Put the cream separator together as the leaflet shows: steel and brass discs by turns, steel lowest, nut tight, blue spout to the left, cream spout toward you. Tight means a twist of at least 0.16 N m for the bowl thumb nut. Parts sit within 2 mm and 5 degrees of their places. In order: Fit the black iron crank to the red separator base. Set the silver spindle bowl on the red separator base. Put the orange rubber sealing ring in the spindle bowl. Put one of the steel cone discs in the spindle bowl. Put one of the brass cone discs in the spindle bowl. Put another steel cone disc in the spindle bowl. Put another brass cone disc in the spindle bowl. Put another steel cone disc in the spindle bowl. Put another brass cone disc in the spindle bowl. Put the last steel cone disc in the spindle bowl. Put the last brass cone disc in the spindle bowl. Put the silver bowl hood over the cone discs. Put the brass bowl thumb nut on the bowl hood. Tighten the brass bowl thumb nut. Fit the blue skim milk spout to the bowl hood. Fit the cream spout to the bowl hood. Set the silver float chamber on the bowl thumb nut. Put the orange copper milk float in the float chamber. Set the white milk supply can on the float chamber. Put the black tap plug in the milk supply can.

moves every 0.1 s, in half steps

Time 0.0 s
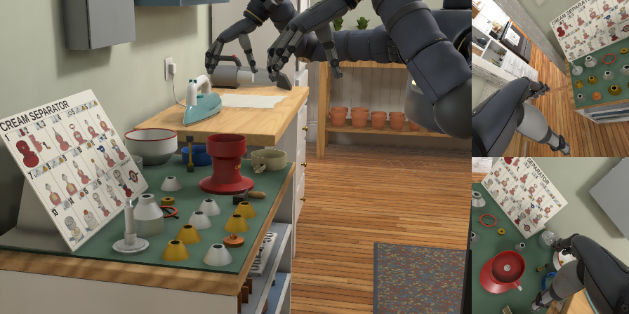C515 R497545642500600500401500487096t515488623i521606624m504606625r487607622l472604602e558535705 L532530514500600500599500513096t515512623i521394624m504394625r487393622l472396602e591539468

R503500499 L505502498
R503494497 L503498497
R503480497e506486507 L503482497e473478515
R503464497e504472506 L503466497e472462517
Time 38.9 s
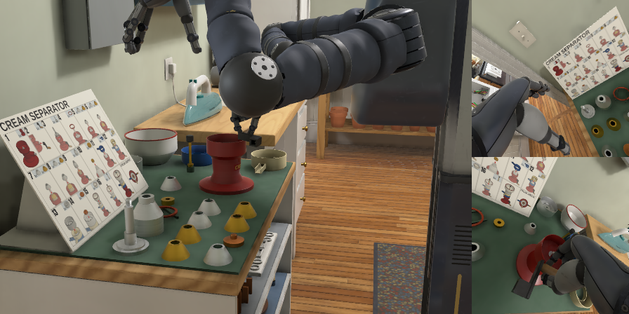C515 R506582611500600500416500554004t515533624i516560625m506545563r490543556l478542551e530527678 L468519522500600499598500482096t515512623i521394624m504394625r487393622l472396602e509527463

R507586449500512500500e449506431
R507596466498508499500e476538452
R506598479e493554467
R504588489500502500500e501550481
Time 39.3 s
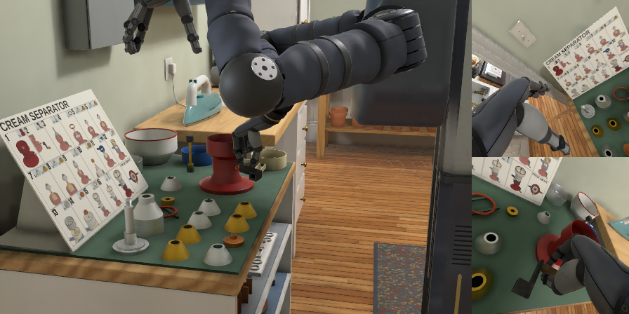C515 R507599603501600500420501559004t515533624i516560625m506545563r490543556l478542550e522534665 L468519522500600499598500482096t515512623i521394624m504394625r487393622l472396602e509527463

R503572493e503540486
R503556497e506530496
R503544499e505520498
R502532501e505516498
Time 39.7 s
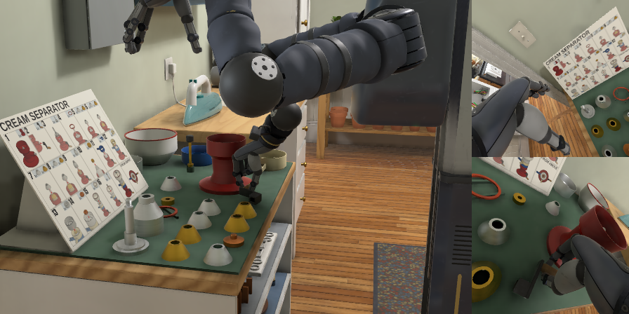C515 R507615602501600500420500560004t515533624i516560625m506545563r490543556l478542550e523541662 L468519522500600500598500482096t515512623i521394624m504394625r487393622l472396602e509527463

R504524500e503510499
R504512501e502502501
R502504501t502514496i502486496e501498503
Rt501505499i501495499e499496502
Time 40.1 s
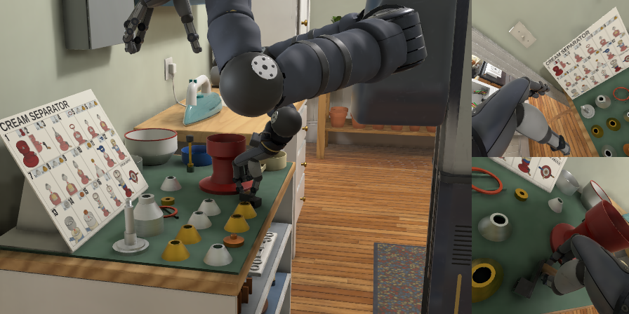C515 R507618602501600500420501560004t515533623i516561625m506545563r490543556l478542550e523543662 L468519522500600500598500482096t515512623i521394624m504394625r487393622l472396602e509527463

Rt500499500i500501500
Rt500498500i500502500
Rt500497500i500503500
Rt500496500i500503500
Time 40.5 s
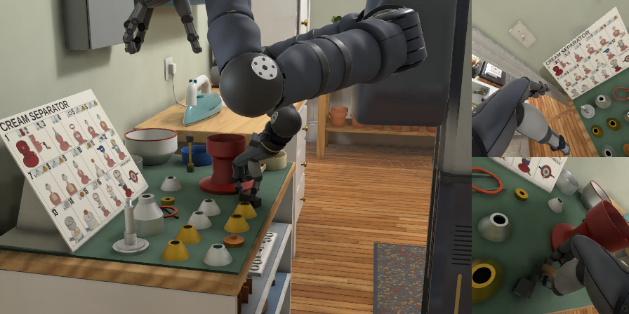C515 R507618602501600500420501560008t515531624i515563626m506545563r490543556l478542550e523543662 L468519522500600499598500482096t515512623i521394624m504394625r487393622l472396602e509527463

R504502500t500491500i500508499m500499505r500498504l500498504
Ri500508500m500499504r500499503l500499503
Rm500499509r500498507l501498506
Rm500499507r500499504l501499503
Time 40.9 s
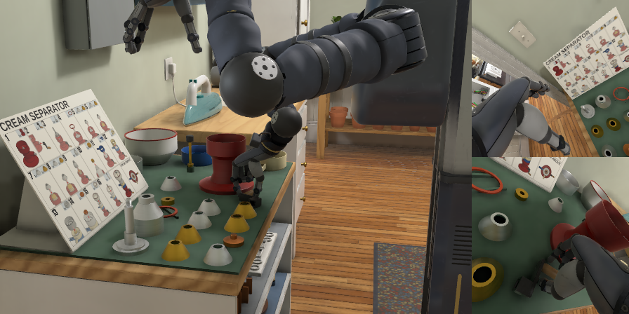C515 R507618602500600500420500560020t515523624i515572625m506544568r490541559l478540554e523543662 L468519522500600500598500482096t515512623i521394624m504394625r487393622l472396602e509527463

Rt500499501m500500506l500500502
Rr500500502l500500502
Rr500500502
Rm500500501r500500502
Rr500500502l500500502
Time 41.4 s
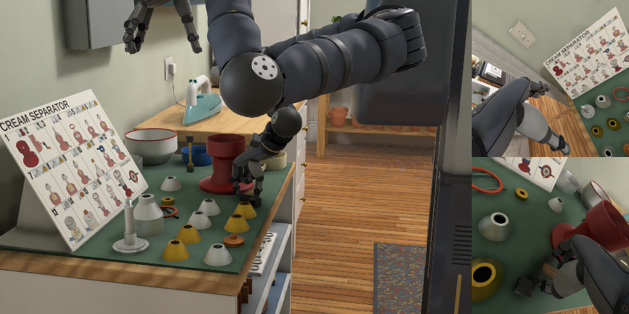C515 R507618602500600500420501560021t515521625i516572626m506544573r490540564l478540558e523543662 L468519522500600500598500482096t515512623i521394624m504394625r487393622l472396602e509527463

R502498501r500500502
R502488501499502502500
R502472501t500496500i499503500
R500446500500496500500t500488500i499512500
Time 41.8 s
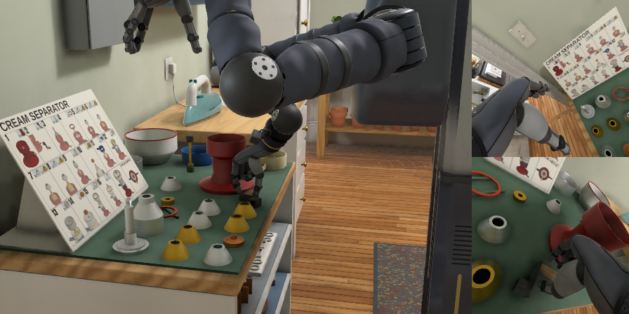C515 R507615602500600499420500561022t515521625i515573626m507543574r490540566l478540559e523542662 L468519522500600500598500482096t515512623i521394624m504394625r487393622l472396602e509527463

R500422500505490498500t500484500i499516500l501499500e489448511
R503414499510482495500i500513500e485434505
R503420497514474497500e485430501
R503446497518470498500e487446495
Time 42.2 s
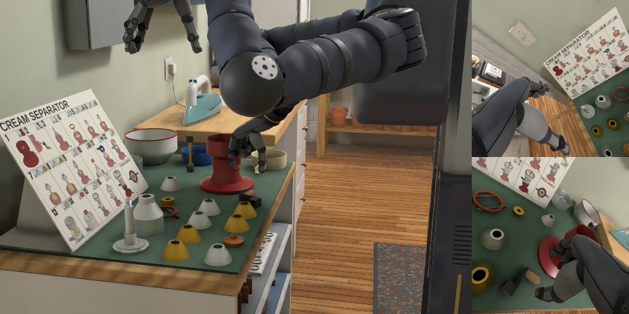C515 R507598602501600506413498550045t515506625i515588626m506543574r490540566l479539559e520529663 L468519522500600500598500482096t515512623i521394624m504394625r487393622l472396602e509527463

R503472497519468501500
R505490498521468502500
R505498498520468503500
R505504498519468505500
